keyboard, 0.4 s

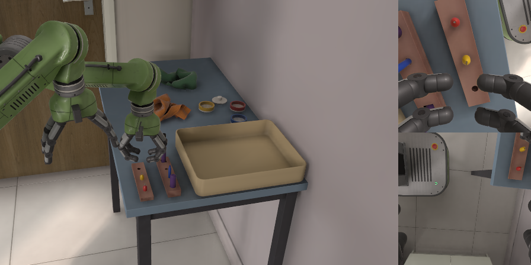R -236 555 819, 2 99 14, 91 -7 40, 126, tips 18 -74 147, 18 74 147, -18 74 147, -18 -74 147. L -121 720 1009, 0 100 0, -100 0 2, 21, tips 19 18 130, 18 -18 130, -18 -18 131, -18 18 130. Base. Camera 789, 3 53 85, 100 -5 0

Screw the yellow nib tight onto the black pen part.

L> a6 f45 s3 q14
